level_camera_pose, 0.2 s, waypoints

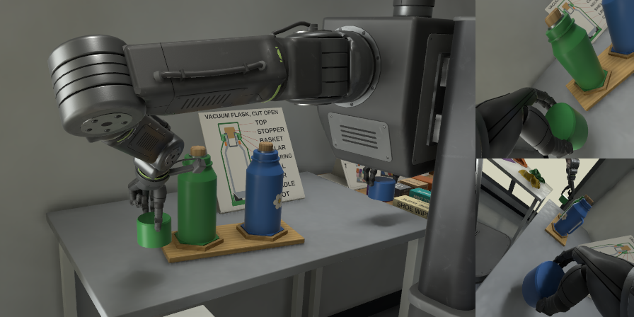R 407 381 1245, 0 100 0, -96 0 -28, 62, tips 13 4 105, 20 79 106, 5 78 105, -8 34 51, -17 33 46. L -157 371 902, 0 100 0, 38 0 -93, 62, tips 12 -4 104, 20 -78 105, 5 -78 105, -8 -34 51, -18 -33 46. Base. Camera 501, 1 26 97, 100 -3 0
R602595561500600500404500472062t500500500i500500500m500500500r500500500l500500500 L461593475500600500538500407062t500500500i500500500m500500500r500500500l500500500 B500500500

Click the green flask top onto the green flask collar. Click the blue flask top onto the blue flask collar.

R589580556500600500404500472047t501521499i499490501m500488499r500500499l500500499 L464573483500600500533500406047t501476498i499513501m500511499r500500498l500500498
